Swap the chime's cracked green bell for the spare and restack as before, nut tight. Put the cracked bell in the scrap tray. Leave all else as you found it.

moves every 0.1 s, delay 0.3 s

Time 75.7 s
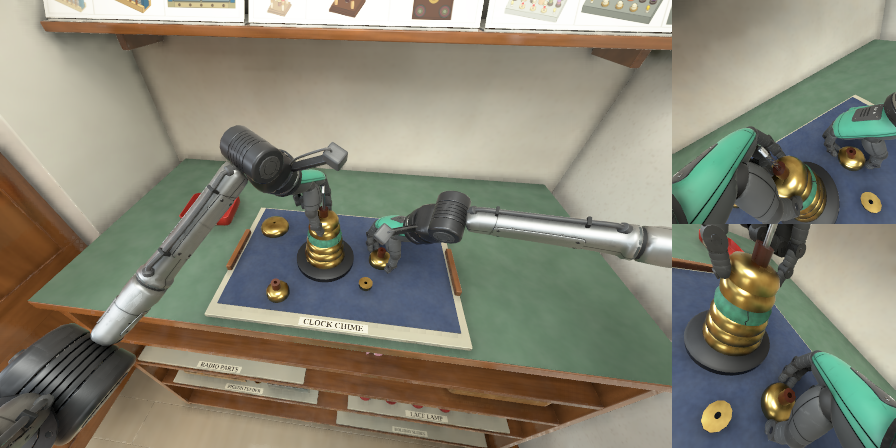C543 R526615345491599495460501592053t515513625i523581625m506581625r490543556l478541551e609544274 L495586347525597495480500402033t515486624i515420625m506457571r490460563l479461557e427582269

Rr500500505l500500504
Lm500500497r500499497l500499498
Rm500501500r500499503l500499503 Lt503470493i504531493m500500497
Rm500500501l501500502 Lt501472494i504528494
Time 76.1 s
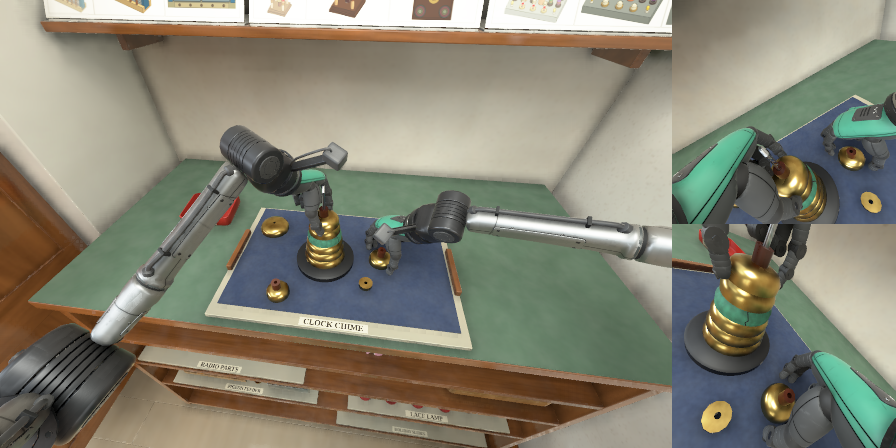C543 R526615345491599495460501592066t515507625i524586625m506590625r490541561l478540555e609544274 L495586347525597495480500402032t515485624i517420626m506456568r490460560l479461554e427582269

Rm500499501 Lt500475495i504525495m500499498r500499498l500499499
R500493498m500498501 L500495498t500477496i503523496
R500478497 L500486498t500478496r500499499l500499499
R495462499499500501500t500493500i500507500m500505500e494485508 L500473499i503523496r500498499l500499499
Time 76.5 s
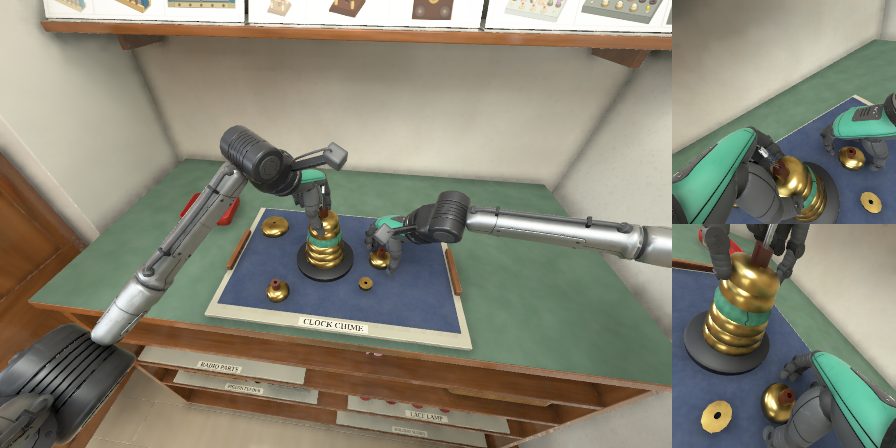C543 R526615345491599495460501592067t515507625i524586625m506592625r490540566l478539559e609544274 L495586347525597495480500402032t517486624i514420625m506456564r490459557l479460552e427582269

R488452502499501503500m500503499e491483511 L500461498t500476495i503524495
R477451506498503507500e483486517 L500459498t501472494i503528494
R466456509496505510500 L500465498t502469492i504532492
R463465509496505511500 L496468499t502468492
